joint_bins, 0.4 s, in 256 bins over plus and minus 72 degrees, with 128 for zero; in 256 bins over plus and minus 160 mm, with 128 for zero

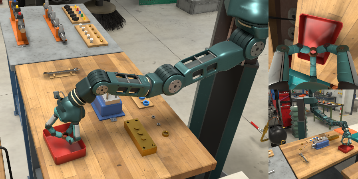R joints 55 67 40 -12 -57 -163, 463 -582 54, 9 -15 -98, -34 92 -17, 21, tips 0 -19 136, 16 9 136, -16 9 136. Torso joints 578. Base. Camera 1231 -281 807, -83 -9 -55, -17 98 9

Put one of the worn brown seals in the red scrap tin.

128 127 121 127 136 130 11 128 128 128 128 128 128 128 128 128 128 128 128 128
